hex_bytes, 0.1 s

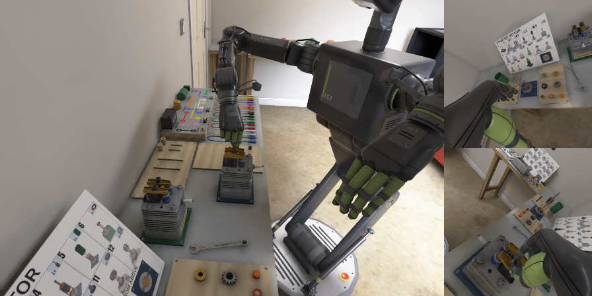R 53 474 716, 0 100 0, 18 0 -98, 2, tips 15 35 124, 16 59 125, 7 45 63, -11 43 56, -22 42 51. L 260 312 329, 0 100 0, 90 0 43, 96, tips 15 12 123, 21 -106 124, 4 -106 125, -13 -107 122, -28 -104 102. Base. Camera 652, 1 56 83, 100 -2 0

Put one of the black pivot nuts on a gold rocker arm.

7FC7FE80B80E7F1967FFC800800800800800800800800800800800800800800800800800800800800800000800800800800800800800800800800800800800800800800800800
